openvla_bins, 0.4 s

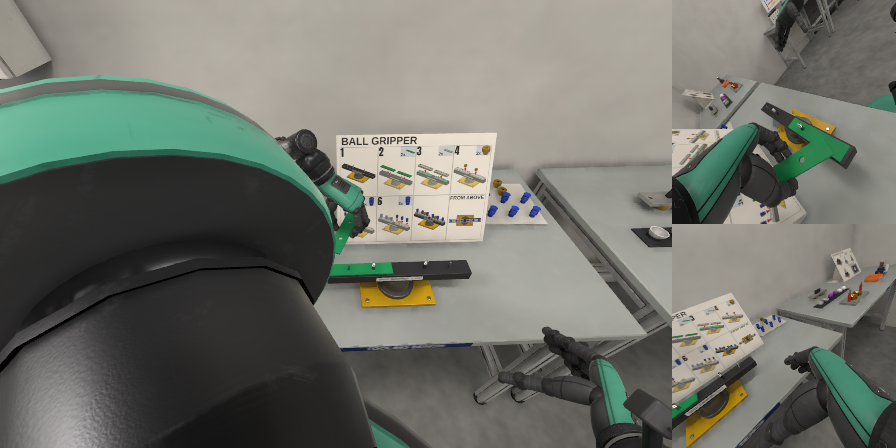R 301 204 441, -41 0 91, 84 -39 38, 96, tips 15 -12 123, 21 106 124, 4 106 125, -13 107 122, -28 104 102. L 22 12 681, 3 70 71, -93 -24 27, 28, tips 15 -24 124, 23 -67 125, 6 -68 125, -10 -42 57, -22 -41 52. Base. Head 58 46. Camera 636, 0 -70 -72

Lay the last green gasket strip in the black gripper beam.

128 128 128 128 128 128 255 128 128 128 128 128 128 128 128 128 128 128 128 128 128 128 186 145 111 127 183 185 37 128 128 128 128 128 128 128 128 128 128 128 128 128 128 128 128 128 128 128 128
